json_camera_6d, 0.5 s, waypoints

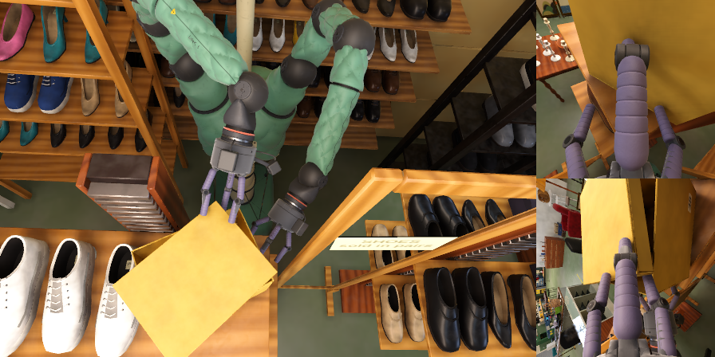R -98 67 647, -25 95 19, -80 -31 51, 53. L -21 194 823, -57 82 -1, -74 -52 -42, 98. Camera 2189, 8 -41 -91
{"right": {"position": [-0.098, 0.067, 0.647], "rotation": [-0.545, 0.024, -0.838, -0.800, -0.312, 0.512], "gripper": 0.053}, "left": {"position": [-0.021, 0.194, 0.823], "rotation": [0.349, 0.229, -0.909, -0.743, -0.523, -0.417], "gripper": 0.098}}

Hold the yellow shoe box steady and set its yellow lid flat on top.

{"right": {"position": [-0.066, 0.071, 0.645], "rotation": [-0.634, -0.131, -0.762, -0.623, -0.498, 0.604], "gripper": 0.051}, "left": {"position": [-0.021, 0.194, 0.824], "rotation": [0.349, 0.229, -0.909, -0.743, -0.523, -0.417], "gripper": 0.098}}
